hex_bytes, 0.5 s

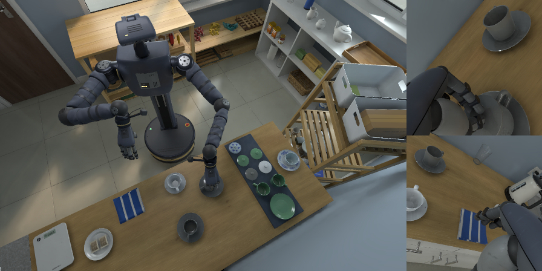R -337 908 397, 0 100 0, 14 0 -99, 96, tips 15 -12 123, 21 106 124, 4 106 125, -13 107 122, -28 104 102. L 39 1096 262, 0 100 -1, -14 1 99, 4, tips 14 -35 124, 20 -49 123, 3 -59 125, -12 -51 122, -28 -53 109. Base. Camera 1201, 1 89 45, 100 -1 0

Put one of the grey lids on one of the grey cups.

80080080080080080000080080080080080080080080080080080080080080080080B7FC81F800800800FFF800800800800800800800800800800800800800800800800800800
